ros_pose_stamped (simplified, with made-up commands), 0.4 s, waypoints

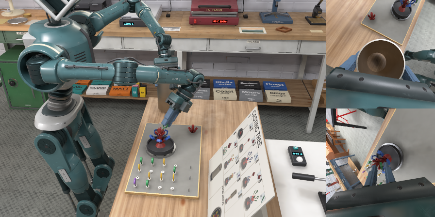R 487 -156 125, -49 -38 -78, 47 64 -61, 20. L 455 147 148, 14 -54 -83, -96 -26 0, 99. Base. Camera 631 -1253 866, -12 85 -52, 99 13 -2
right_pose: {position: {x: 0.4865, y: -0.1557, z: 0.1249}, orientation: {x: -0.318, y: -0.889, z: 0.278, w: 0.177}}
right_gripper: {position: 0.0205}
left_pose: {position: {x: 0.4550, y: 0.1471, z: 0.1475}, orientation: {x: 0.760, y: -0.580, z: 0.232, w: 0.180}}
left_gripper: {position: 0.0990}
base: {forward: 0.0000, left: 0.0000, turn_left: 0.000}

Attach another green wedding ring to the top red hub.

right_pose: {position: {x: 0.5027, y: -0.1765, z: 0.1337}, orientation: {x: -0.369, y: -0.883, z: 0.239, w: 0.166}}
left_pose: {position: {x: 0.4545, y: 0.1472, z: 0.1507}, orientation: {x: 0.760, y: -0.580, z: 0.233, w: 0.180}}
left_gripper: {position: 0.0860}
base: {forward: -0.0001, left: -0.0002, turn_left: 0.000}
